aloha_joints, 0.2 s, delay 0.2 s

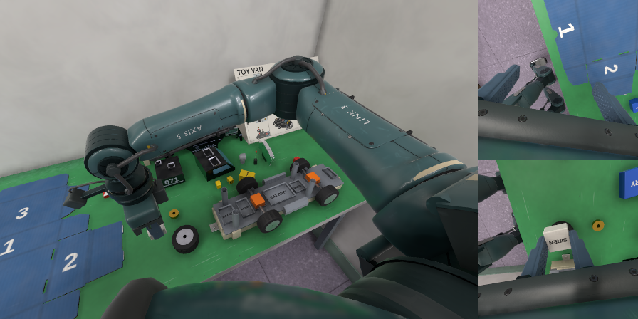R joints 95 9 -99 101 -87 81 -4, 371 41 128, 1 0 -100, 99 11 1, 33. L joints 90 93 -79 130 -83 99 -82, 299 378 197, -1 1 -100, 87 -49 -1, 110. Torso joints 383. Base. Head -25 43. Camera 105 -35 516, 67 -31 -68, -42 -91 0
[1.563, 1.628, -1.380, 2.269, -1.452, 1.721, -1.439, 1.00, 1.653, 0.153, -1.721, 1.763, -1.523, 1.417, -0.076, 0.30, 0.383, 0.000, 0.000, 0.000, -0.436, 0.747]

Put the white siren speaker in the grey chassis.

[1.560, 1.629, -1.383, 2.270, -1.456, 1.717, -1.438, 1.00, 1.713, 0.512, -1.747, 2.005, -1.500, 1.427, 0.252, 0.00, 0.384, 0.000, 0.000, 0.000, -0.436, 0.747]
